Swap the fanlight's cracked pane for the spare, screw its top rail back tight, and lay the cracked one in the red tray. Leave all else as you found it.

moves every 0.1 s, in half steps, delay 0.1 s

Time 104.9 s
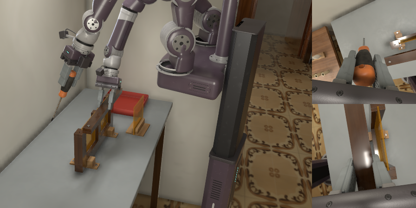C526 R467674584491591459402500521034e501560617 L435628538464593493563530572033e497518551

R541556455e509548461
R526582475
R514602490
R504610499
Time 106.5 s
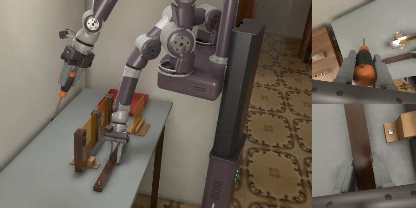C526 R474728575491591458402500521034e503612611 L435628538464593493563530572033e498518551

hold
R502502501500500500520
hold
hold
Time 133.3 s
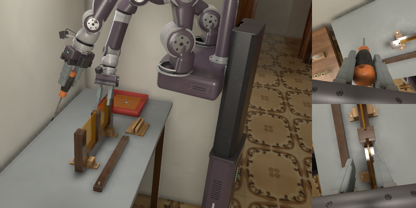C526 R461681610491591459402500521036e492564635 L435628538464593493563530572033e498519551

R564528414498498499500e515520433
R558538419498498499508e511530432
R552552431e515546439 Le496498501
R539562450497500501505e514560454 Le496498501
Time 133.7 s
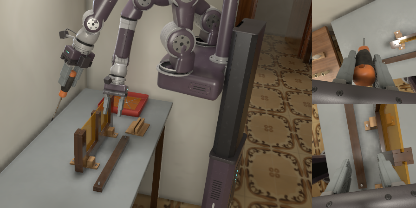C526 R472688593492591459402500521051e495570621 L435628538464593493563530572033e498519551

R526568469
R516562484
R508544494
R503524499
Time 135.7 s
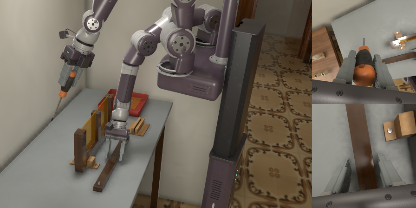C526 R475727575492591458402501521053e499609610 L435628538464593493563530572033e498518551

R501506496
R501500498499500502500
hold
hold
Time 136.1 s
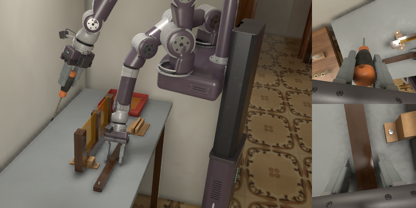C526 R474728575491590458402500521053e499611610 L435628538464593493563530572033e498518551

hold
R503498503500500500460
R504498501500500500460
R502498501500500500461
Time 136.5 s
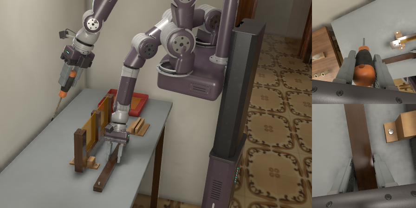C526 R474728575491590458402500521033e499611610 L435628538464593493563530572033e498518551

hold
hold
hold
R504490501
R504478501
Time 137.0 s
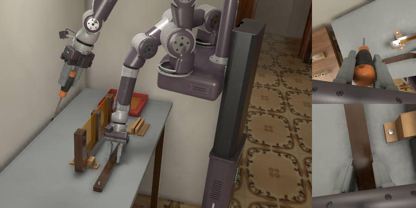C526 R474728575492591458402500521034e499610610 L435628538464593493563530572033e498518551

R499454502
R499430502
R499404504
R498390506
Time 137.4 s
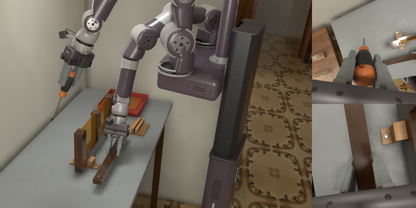C526 R474715575491590458402500521034e498596609 L435628538464593493563530572033e498518551

R497378508500500500500
R497374508
R493378513
R487386519
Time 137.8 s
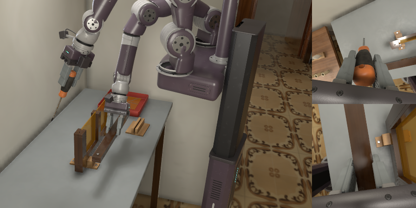C526 R473690577491591459402499521034e498572611 L435628538464593493563530572033e498518551

R471406534
R456428552
R441454571
R433476582
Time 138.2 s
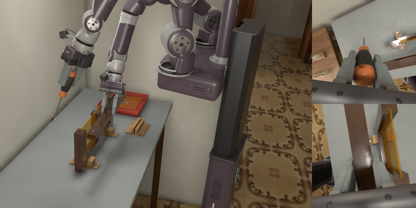C526 R464674587491590458402500520034e496559620 L435628538464593493563530572033e498518551

R437494577
R451502561
R470510538
R485514518
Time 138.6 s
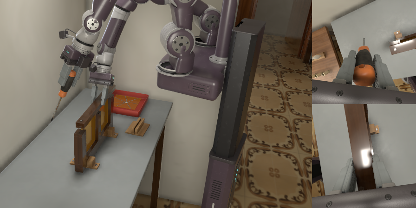C526 R453675600492590458402501521034e491562630 L435628539464593493563530572033e498518551

R498514506
R501508503
hold
hold
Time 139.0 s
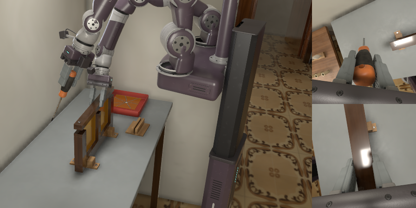C526 R452677600491591458402500521034e490564631 L435628538464593493563530572033e498518551

hold
hold
R502502501
R502506501
R504510501
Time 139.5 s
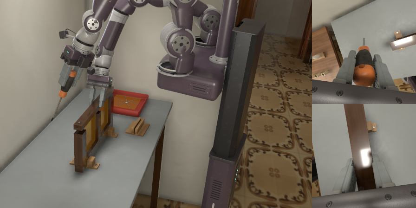C526 R452678600491591458402500521034e490565631 L435628538464593493563530572033e498518551

R504510501
R504510501
R504510501
R504510501
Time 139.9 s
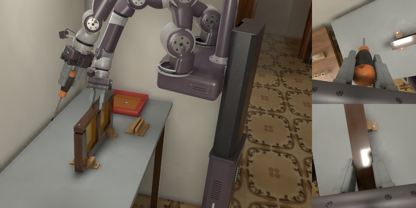C526 R452681600491591458402500521034e489567630 L435628538464593493563530572033e498518551

R502508501
hold
hold
R504502501500502500520
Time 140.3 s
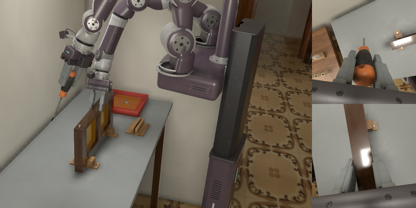C526 R452682600491590458402500521034e489569630 L435628538464593493563530572033e498518551

hold
hold
hold
R503496503
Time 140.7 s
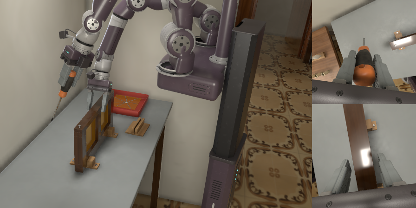C526 R452683600491590458402500522054e489569630 L435628538464593493563530572033e498518551

R504486508 L507498511499504496500
R506474513 L512498521500508489500
R512458527 L517500538501514479500
R520450545 L522502552502520469500
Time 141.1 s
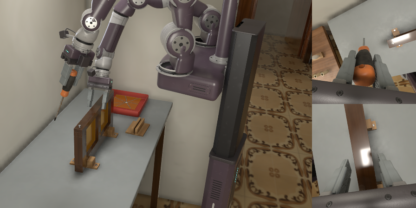C526 R453678603491590458402500522054e490564632 L437628542471596495569524568033e497518552

R529448567 L525506562502524465500
R539454583 L526510564502526465500
R547466595 L524516553504522472500
R554474601 L517518538503514478500
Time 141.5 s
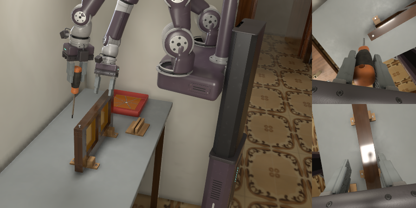C526 R460669619490590458402500522054e494553644 L441631554495600499583505555033e490520556

R557480605 L512516521502508488500
R557480605 L506512506
R557480603 L504506501
R559480605
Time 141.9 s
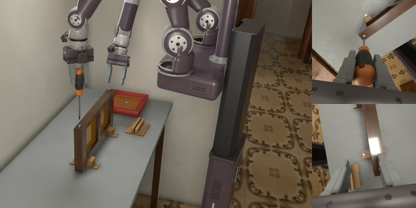C526 R471664641490590458402500522054e500547660 L442634557500600500585500552033e487522557

R559482605
R557482605503498499503
R557480605
R555480604
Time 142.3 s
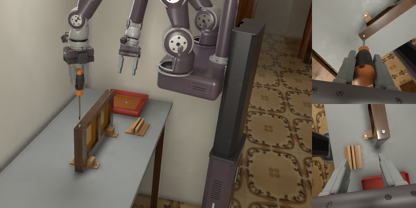C526 R483660663490590458402499521057e509543675 L443634557500600500585500552033e487522557

R555480604
R555480604
R552482594
R544486579
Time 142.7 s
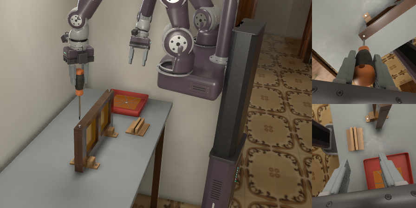C526 R494656686490590458402499521057e520541688 L443634557500600500585500552033e487522557

R531490557
R519492536
R510496518
hold
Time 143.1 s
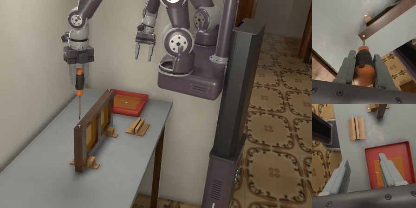C526 R498655693491591459402500521057e524541692 L443634557500600500585500552033e487522557

hold
R501498498500500500500
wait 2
R501498496
L501498496
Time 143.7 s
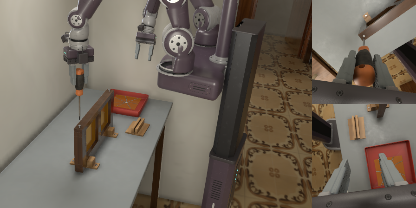C526 R498655692491591459402500521057e524542692 L443634557500600500585500552033e487522557

hold
hold
hold
L503504499500496500500
L503512499500492500500
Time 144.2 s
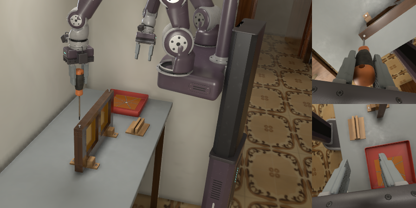C526 R498655692491591459402500521057e524541692 L442634557500600500585500553033e487522557

L502520501500488500500
L500524500500488500500
L500522500502492501500
L503516499
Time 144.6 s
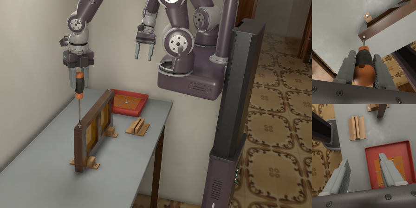C526 R498655692491591459402500521057e524541692 L442638557500600500581500559033e483525557

L503510499
L503506499
L503504499
hold
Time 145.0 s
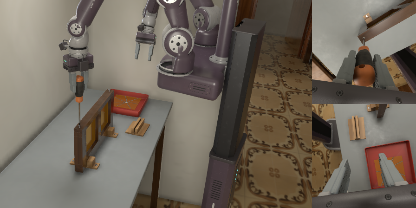C526 R498655692491591459402500521057e524541692 L442640557500600501580500560033e482526557

hold
hold
L503502499500522500500
L503502499500550500500
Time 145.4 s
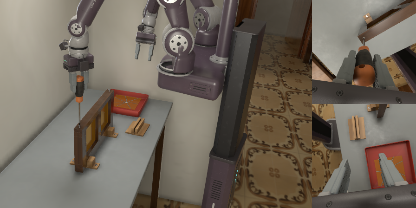C526 R498655692491591459402500521057e524542692 L442640557500600500581500558033e482526557

L503504499500580500500
L503504499500602500500
L503504497500612500500
L503502497500614500500
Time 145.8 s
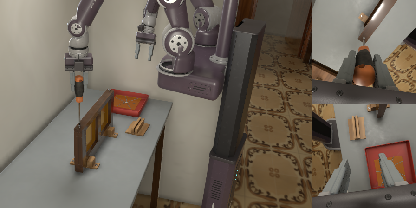C526 R498655692491591459402500521057e524542692 L443641557500600501600500491033e482526557

L503504497498616499500
L503504497497616501500
L503504497499616502500
L502502494500616500500
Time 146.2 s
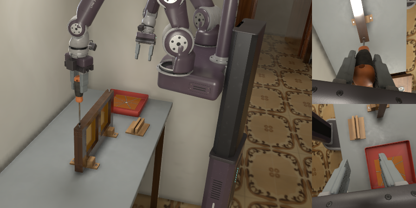C526 R498655692491591459402500521057e524542692 L443641557500600500568500427033e483526557

L501504496498616499500
L501504496497616501500
L501504496499614502500
L499502496499616502500
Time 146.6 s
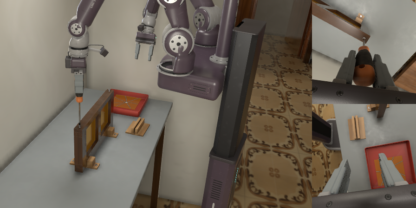C526 R498655692491591459402500521057e524542692 L443641557500600500492500400033e483526556

L499502496499616502500
L499504496499616502500
L499502497499616502500
L499502497499616502500
